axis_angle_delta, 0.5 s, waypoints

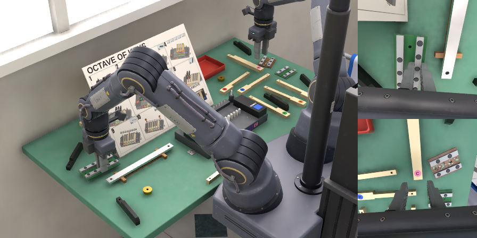R 511 -441 79, 0 0 -100, 2 -100 0, 35. L 472 347 28, 0 0 -100, -100 9 0, 11. Base. Camera -619 1057 1132, 59 -55 -59, -70 -72 -2

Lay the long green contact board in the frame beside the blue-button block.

right position: 0.0 0.0 0.0
left position: -3.8 -4.4 6.0; rotation: -0.09 -0.96 -0.25 0.1; gripper: 0.0
base: 0.0 0.0 0.0
